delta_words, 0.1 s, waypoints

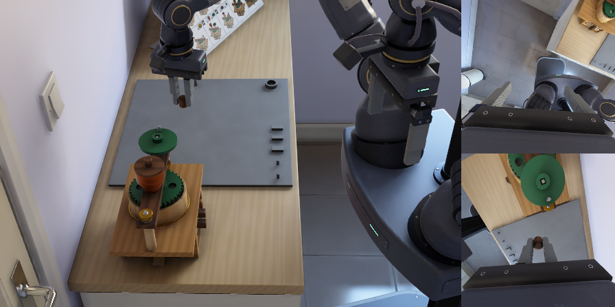R -137 827 1163, 0 100 0, -95 0 30, 19. L 211 577 720, 0 100 0, -25 0 97, 110. Base. Camera 1070, -2 65 76, 100 4 0

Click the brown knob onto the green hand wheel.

R left 41 up 12 near 56 ccw 13 close 19 L right 0 B501500500
